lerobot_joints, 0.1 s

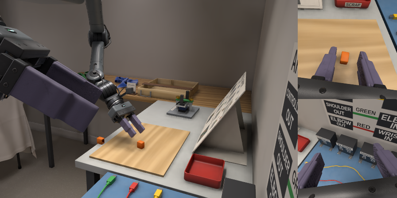R joints -21 117 -54 127 45 -5 -106, 374 -435 1178, 79 27 -55, 38 -92 9, 94. L joints -14 38 -65 100 35 -16 -156, 280 114 893, 72 -32 -61, -40 -91 0, 41. Torso joints 735. Base. Camera 506 -677 1263, -22 94 -28, 97 23 3
{"right_j1.pos": -20.7, "right_j2.pos": 116.6, "right_j3.pos": -54.5, "right_j4.pos": 127.1, "right_j5.pos": 45.4, "right_j6.pos": -5.4, "right_j7.pos": -106.2, "right_grip.pos": 100, "left_j1.pos": -13.6, "left_j2.pos": 38.1, "left_j3.pos": -65.3, "left_j4.pos": 100.3, "left_j5.pos": 35.1, "left_j6.pos": -16.4, "left_j7.pos": -156.0, "left_grip.pos": 43, "t1.pos": 735.2, "forward.pos": 0.0, "left.pos": 0.0, "turn_left.pos": 0.0}

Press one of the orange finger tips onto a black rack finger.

{"right_j1.pos": -20.7, "right_j2.pos": 116.7, "right_j3.pos": -54.5, "right_j4.pos": 127.1, "right_j5.pos": 45.4, "right_j6.pos": -5.4, "right_j7.pos": -106.2, "right_grip.pos": 100, "left_j1.pos": -12.0, "left_j2.pos": 36.8, "left_j3.pos": -65.1, "left_j4.pos": 97.8, "left_j5.pos": 33.3, "left_j6.pos": -16.5, "left_j7.pos": -155.3, "left_grip.pos": 43, "t1.pos": 735.1, "forward.pos": 0.0, "left.pos": 0.1, "turn_left.pos": 0.0}
